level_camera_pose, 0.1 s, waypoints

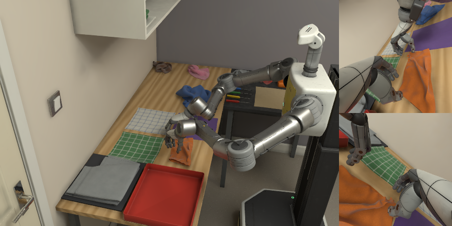R 37 1147 1615, -5 100 0, -99 -5 15, 49, tips 13 18 134, 25 83 135, 7 83 135, -11 84 131. L 33 1113 1445, -2 100 3, 52 3 -85, 39, tips 14 -23 134, 25 -78 135, 6 -78 135, -11 -79 131. Base. Camera 1195, 0 53 85, 100 0 0
R509787654495600500401495515049t500500500i500500500m500500500r500500500 L508778611498600503552503415039t500500500i500500500m500500500r500500500 B500500500

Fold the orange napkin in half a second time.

R509787654494600500401494514045t501503500i500496500m500497500r500496500 L508778611498600503552503415038t500499500m500501500
